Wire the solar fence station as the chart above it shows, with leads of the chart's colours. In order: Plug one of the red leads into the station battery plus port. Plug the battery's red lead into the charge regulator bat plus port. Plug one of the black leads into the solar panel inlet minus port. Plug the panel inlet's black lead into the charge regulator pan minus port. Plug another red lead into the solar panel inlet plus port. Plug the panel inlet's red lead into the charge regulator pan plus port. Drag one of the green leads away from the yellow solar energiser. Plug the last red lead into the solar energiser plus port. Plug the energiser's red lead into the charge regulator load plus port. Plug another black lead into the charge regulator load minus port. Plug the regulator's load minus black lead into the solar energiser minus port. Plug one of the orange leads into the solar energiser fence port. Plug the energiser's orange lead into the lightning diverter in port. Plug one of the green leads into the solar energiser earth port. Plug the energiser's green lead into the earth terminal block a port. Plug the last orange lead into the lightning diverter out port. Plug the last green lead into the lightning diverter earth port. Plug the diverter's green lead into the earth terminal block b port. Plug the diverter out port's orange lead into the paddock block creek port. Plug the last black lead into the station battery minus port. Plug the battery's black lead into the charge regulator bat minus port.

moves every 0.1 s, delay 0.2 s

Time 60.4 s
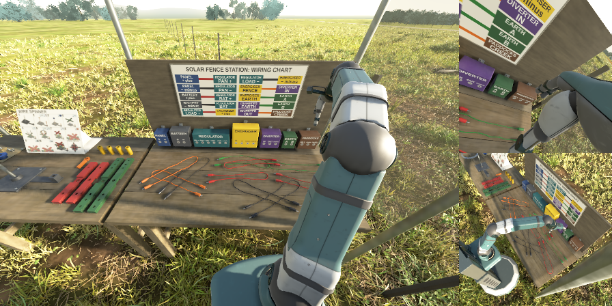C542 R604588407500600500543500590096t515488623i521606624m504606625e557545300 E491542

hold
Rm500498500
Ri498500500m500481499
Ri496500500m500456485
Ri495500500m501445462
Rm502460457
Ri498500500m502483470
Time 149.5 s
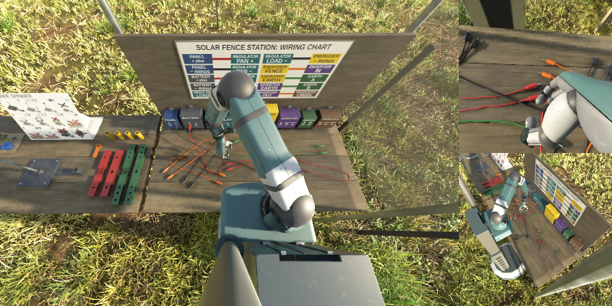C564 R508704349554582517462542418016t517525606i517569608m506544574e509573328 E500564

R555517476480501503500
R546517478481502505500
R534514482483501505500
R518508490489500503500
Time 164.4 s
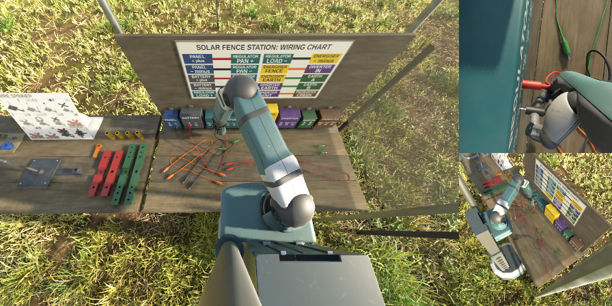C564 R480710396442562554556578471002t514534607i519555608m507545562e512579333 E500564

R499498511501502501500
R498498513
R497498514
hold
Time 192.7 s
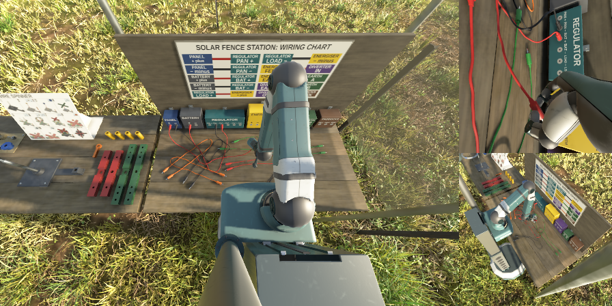C564 R546710363545584531436506576001t517536605i518559607m507545562e543574339 E500564

R431485506496473492500t503518489i504482489
R429490509496474492500t503520487i504481487
R428496513496476492500
R429500517497478493500
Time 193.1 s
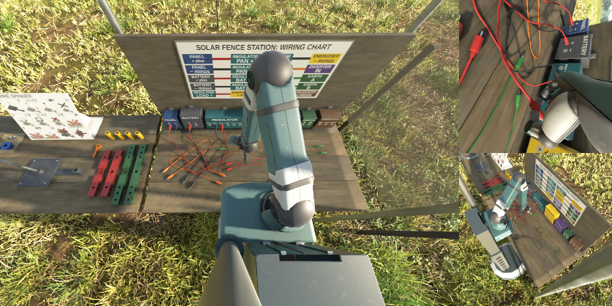C564 R517699365540580544412521543001t517536605i518558607m507546562e527561327 E500564

R431506523498480493500t504519488
R435511529498482493500
R443517537498486493500
R454521542498490494500
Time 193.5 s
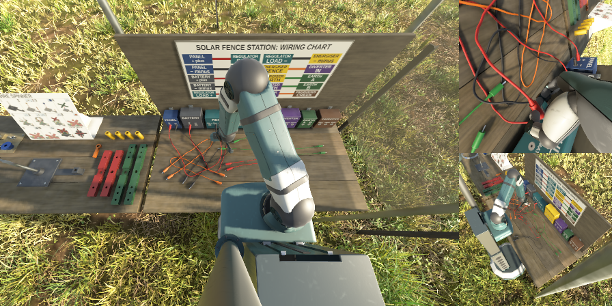C564 R490700374535578552406533513000t517537604i519559607m507546563e513562323 E500564

R470522541499494496500
R484520535500497497500
R494512521
hold
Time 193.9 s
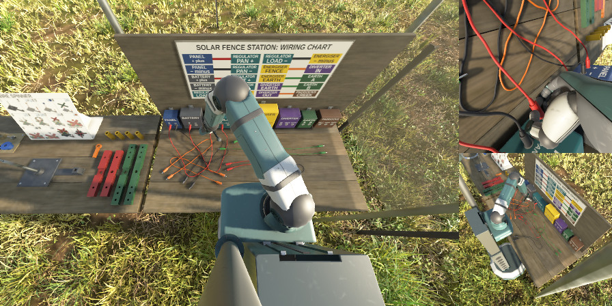C564 R474708391534577554409541500000t517537604i519559607m507546563e505576327 E500564

Rt503518489i503482488
Rt503514492i503485491m500500499
Rt503510495i502488494m500500498
Rt502507497i501491496
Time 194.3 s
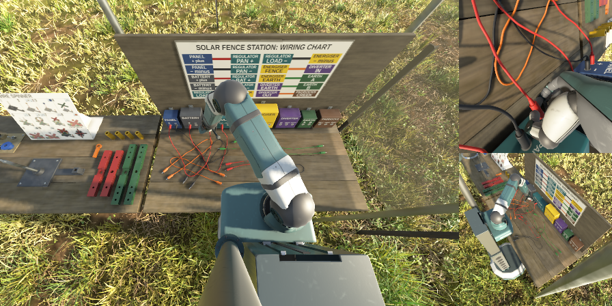C564 R473710394535576555409541500000t517537604i519559607m507546563e505581330 E500564

R500500500499501500500m499500500
R501501501493501496500i500491495m500500501
R503502503489501493500
R503502505491501494500
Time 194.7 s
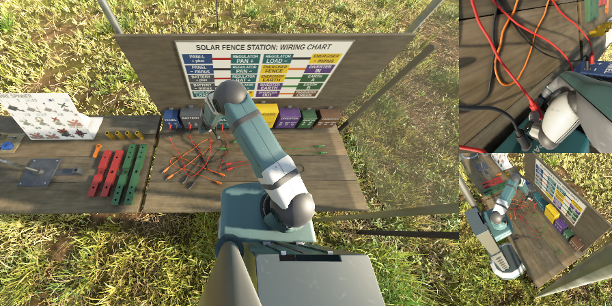C564 R473710394535577553409542500002t517535605i518558607m506546561e505581330 E500564

R501500507
R499497507
R498496507t502510495
Rt501512494i502488493
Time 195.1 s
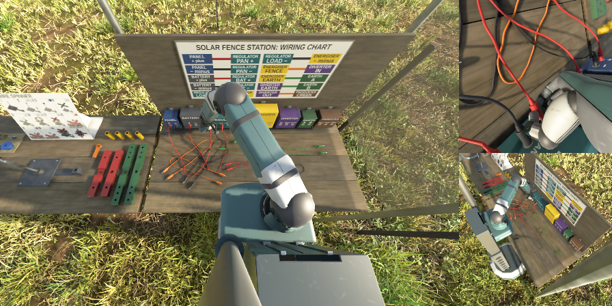C564 R474711396541580545412548496002t517535605i518558607m507546562e505584331 E500564

Rt501514492i503486491
R499499504t500516492i503484490
Rt501518490i504482488
Rt501520488i504480486
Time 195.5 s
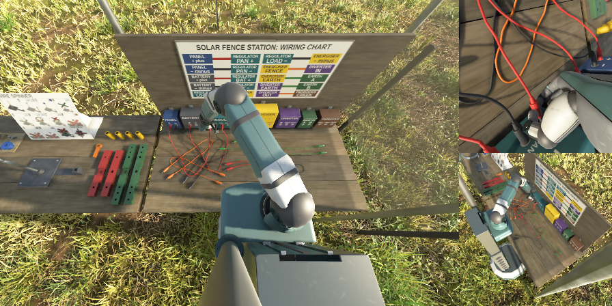C564 R474710397541580545412548496002t519536604i518559607m507546562e505584332 E500564

hold
R499499503t501521488i504479486
R499499498
R499499493
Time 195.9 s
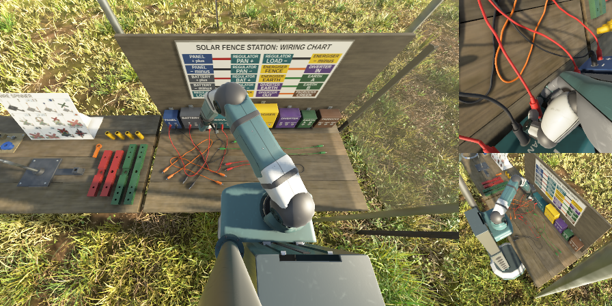C564 R474710397541580545412548496001t519536604i519558607m507546562e505584332 E500564

R500500493500499500500
R500499496t501517491i504481488
R500499499500500500500t500513493i503484490m500500499
R500500500t500509496i502488493
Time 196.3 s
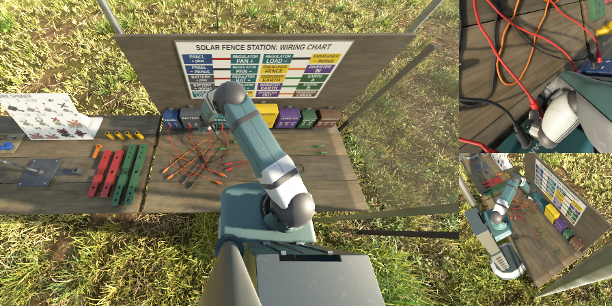C564 R473710395540579545412547495000t518537605i519558607m507546562e505583331 E500564

Rt500508497i502489494
Rm500500501
hold
hold
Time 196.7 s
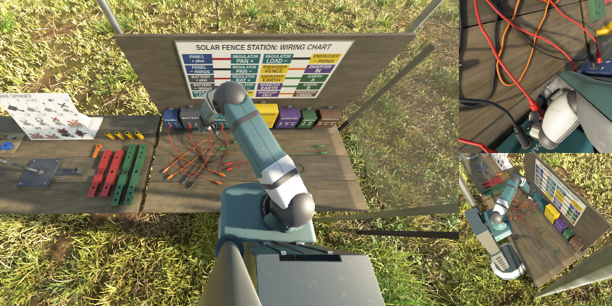C564 R473710395541580545412547496002t517536605i518558607m507546561e505582330 E500564

R501502500507502505500
R502503500512504510500
R502501502510503508500t502511495i502488493
R501499506504502503500t502510495i502489493
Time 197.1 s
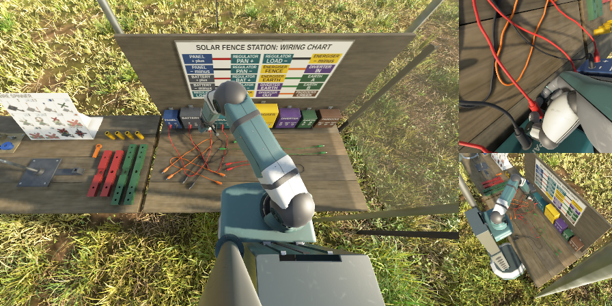C564 R473710395539579547411545498002t516535606i519558608m507546562e505582330 E500564

R499498508
R499497507i502489494
hold
Rt501512494i502487492
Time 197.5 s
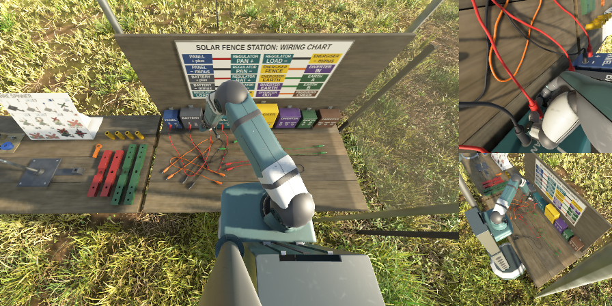C564 R473710397535577553408539505002t517535605i519558607m507546562e505582331 E500564

R499499502t501515493i502485491
Rt502517491i503483489
Rt502519490i504481487
Rt503520488i504480485
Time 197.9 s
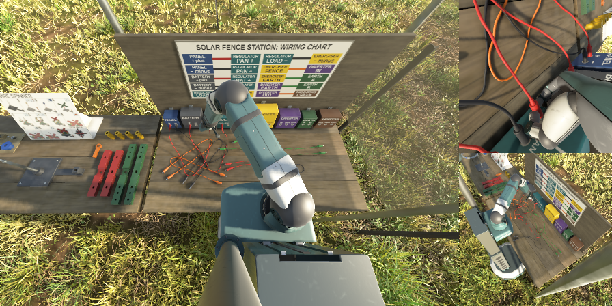C564 R473710397535577553408539505001t517536605i519558607m507546562e505582331 E500564

Rt503521487i504479484
R499498504501500500500
R499498506502500501500
R499497509
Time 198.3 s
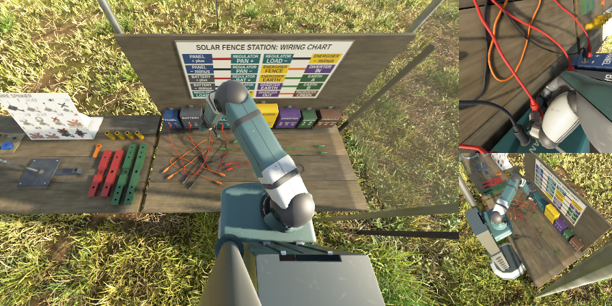C564 R473710397535577553408539505000t517536605i519558607m507546562e505582331 E500564

R499498511
R499497512
R499497513
R498497512501501501500t503521488i504479486
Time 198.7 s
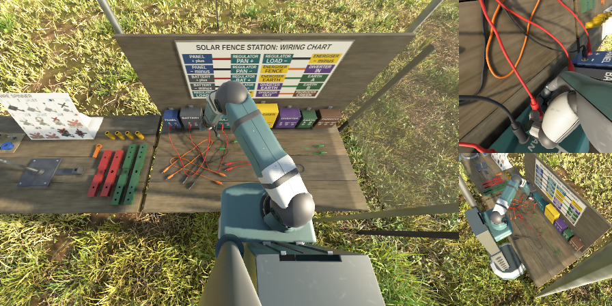C564 R473710400535577554408539505000t518537604i519558607m507546562e506583332 E500564

hold
hold
R498497503t502516491i503484490
R498496498500500500500t501506497i501494497
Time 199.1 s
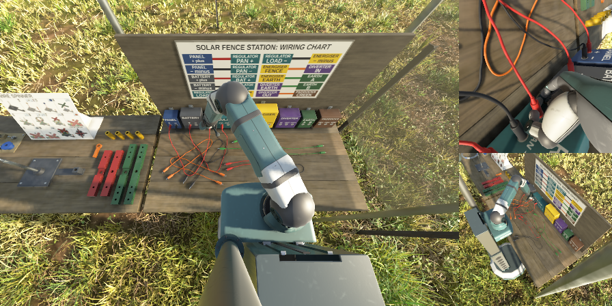C564 R473710401535577554408539506000t518537604i519558607m507546562e506583332 E500564

R498496494495501498500t500499500i500501500
R499496490490502496500t500497500i500503499
R500498487487504495500t500497499i500503499
R500499487486504494500
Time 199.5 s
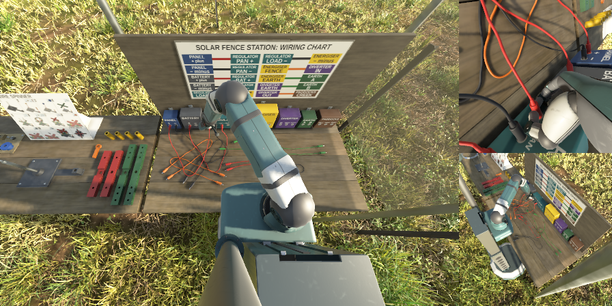C564 R473709398537578550408540505003t517535605i519560608m507546562e505582331 E500564

R499500488486504494500
R499499489487504494500t500499501i499501500m500499504
R500499493t500498501i499501500m500498507
R500499497497501499500t500498502i499501501m500498507
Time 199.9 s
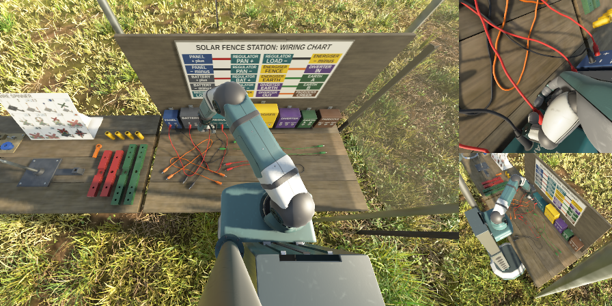C564 R473709393546583532412548501007t517532604i519562607m507546562e504583330 E500564

Rm500499507
Ri500501500m500500505
R500500500500500500500t500505500i500495500m500500504
R501501501
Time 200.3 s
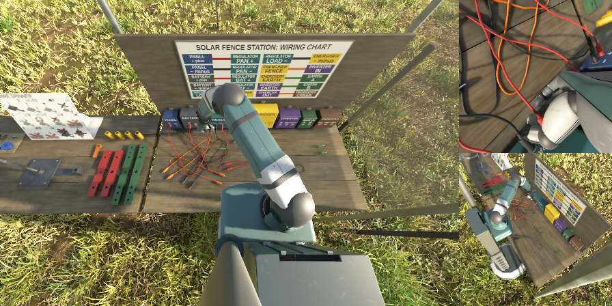C564 R473709391548583527413550500008t517530606i518564608m507543571e504584331 E500564

R501502501
Ri501495500
R500500501i500495500
R500500502t500501500i500495500
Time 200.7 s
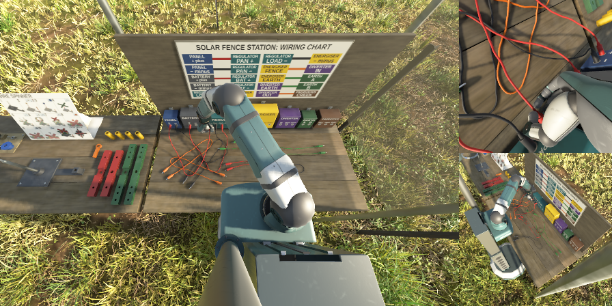C564 R473709391548583527413550500001t517535606i518559608m507543574e504584331 E500564

R501500503t501502500i501495499
R501500505500501500500t501503500i501495499
R500500507t500503500i500499500
R500499509t500503498i501496498
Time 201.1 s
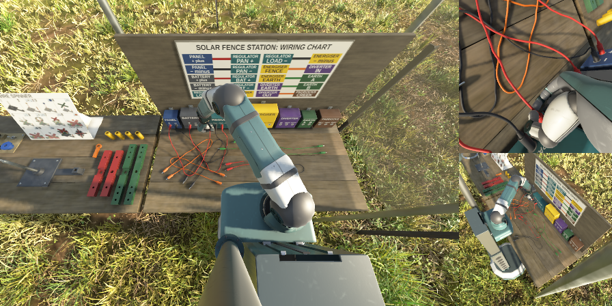C564 R473709392548583527413550500000t518537606i519553608m507543574e504585331 E500564

R500499511500501500500t501513492i503487491m500500497
R500500510t502521486i505479484
R500499511t502522485i505478483m500500497
Rm500500497
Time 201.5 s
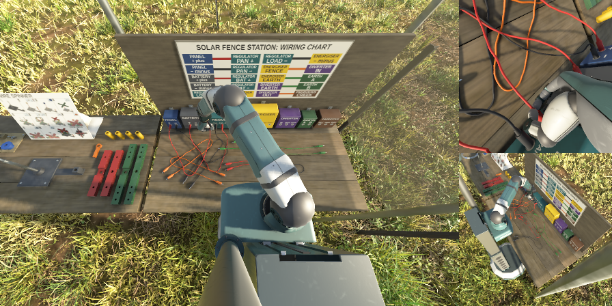C564 R473709394549583526414550501000t519537606i519553608m507543574e504586332 E500564

R500498510501501501500m500500497
R500498510m500500497
Rm500500497
R500498509t501520487i505479484
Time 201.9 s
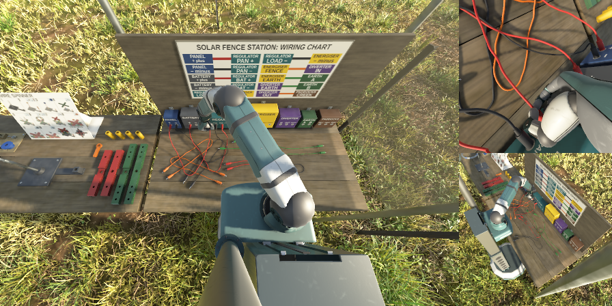C564 R474710395549583526414550501000t520539604i519553607m507543569e504587333 E500564

R500498504t500513492i503486490m499500500
R500498499500500501500t498500499i500502497m500500502
R501499498500499500500t498491501i498514500m500500507
R499498498t498486502i498515500
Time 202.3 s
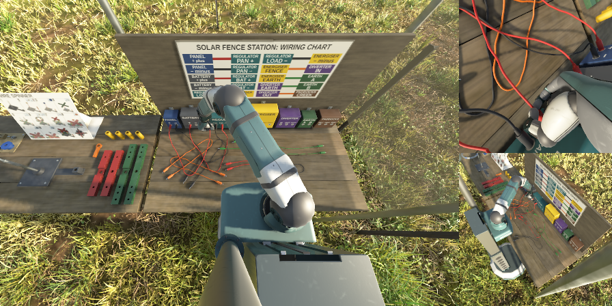C564 R474709394549583527413550501000t520539605i519554607m506543567e504586332 E500564

R496493496t498486503i498514501
R493487493500499500500t499494501i499505500
R492477491500498500500i500500501m500500501
R495469489500500501500
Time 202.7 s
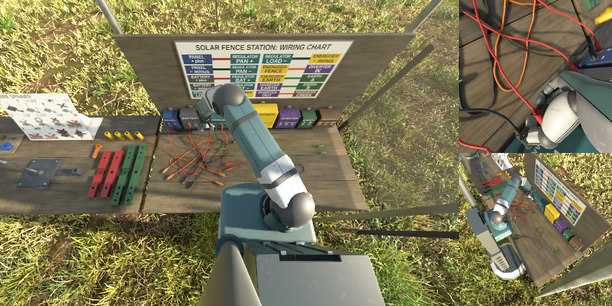C564 R472708393548583527413550500017t517525607i517570607m507543573e504585331 E500564

R513465486501512504500
R535468483502526509500i500499500
R553480480502534511500
R563493478501535511500
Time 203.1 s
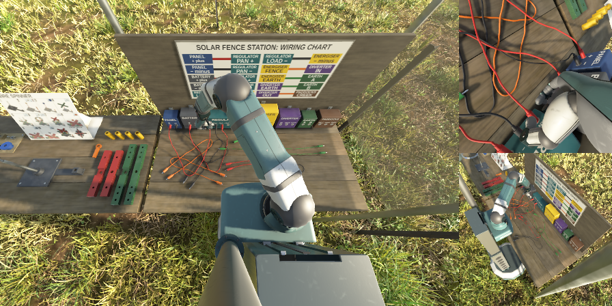C564 R475695388547585524412546510016t517525606i517569608m507543574e506573326 E500564

R566502478501535511500
R567505478502535511500
R568508478502535511500
R569510478503535511500
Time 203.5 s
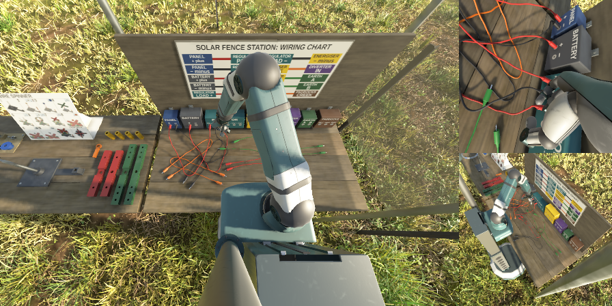C564 R499693377539592504422531555016t517525606i517568608m507543574e519559322 E500564

R569512479503536511500
R569513479504537511500
R568514478504538511500
R568516478505539512500
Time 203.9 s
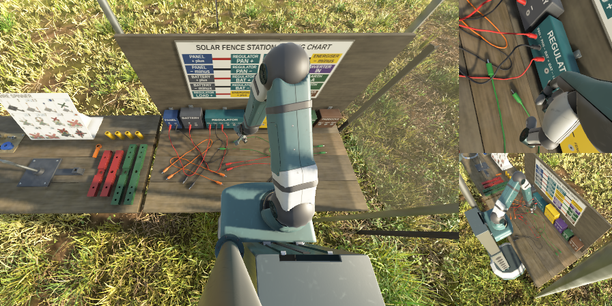C564 R526697367522597492456517588016t517525606i517568608m507543574e533555324 E500564

R568518478507540512500
R566519479508541512500
R554519482508536512500
R539517487507529510500
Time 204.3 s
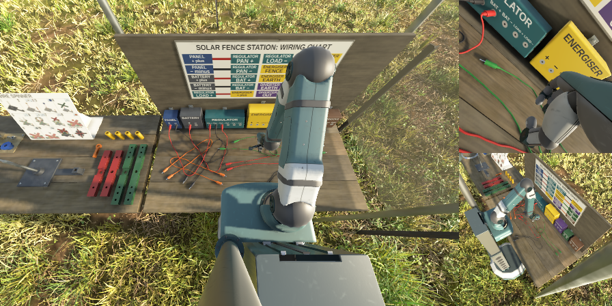C564 R551704358499600495509505599016t517525606i517568608m507543574e550560329 E500564

R522511494505516505500
R510505498502506501500
hold
hold
